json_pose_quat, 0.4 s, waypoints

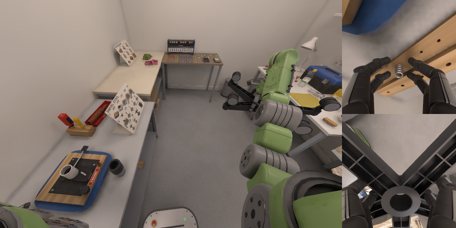R 583 -550 1091, 0 0 -100, 86 -51 0, 118, tips 17 -64 145, 18 70 144, -18 46 146, -18 -40 146. L 189 761 739, -15 21 -97, -82 -57 0, 38, tips 18 27 147, 18 -27 147, -18 -26 146, -18 26 146. Base. Camera 116 -9 1536, 70 -7 -71, -10 -100 0
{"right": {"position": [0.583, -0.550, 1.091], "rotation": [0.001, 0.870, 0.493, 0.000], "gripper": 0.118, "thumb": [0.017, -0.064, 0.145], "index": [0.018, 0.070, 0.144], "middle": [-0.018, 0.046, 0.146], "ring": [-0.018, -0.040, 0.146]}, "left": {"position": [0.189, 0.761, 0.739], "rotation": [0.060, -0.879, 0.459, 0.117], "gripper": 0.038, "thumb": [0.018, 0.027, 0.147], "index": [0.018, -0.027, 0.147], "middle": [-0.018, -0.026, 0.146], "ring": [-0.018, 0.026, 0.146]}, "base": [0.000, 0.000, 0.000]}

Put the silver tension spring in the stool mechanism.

{"right": {"position": [0.582, -0.549, 1.096], "rotation": [-0.001, 0.869, 0.495, -0.001], "gripper": 0.104, "thumb": [0.019, -0.009, 0.140], "index": [0.011, -0.002, 0.138], "middle": [-0.022, -0.029, 0.106], "ring": [-0.021, 0.029, 0.108]}, "left": {"position": [0.188, 0.761, 0.731], "rotation": [0.062, -0.876, 0.463, 0.115], "gripper": 0.039, "middle": [-0.018, -0.027, 0.146], "ring": [-0.018, 0.026, 0.147]}}
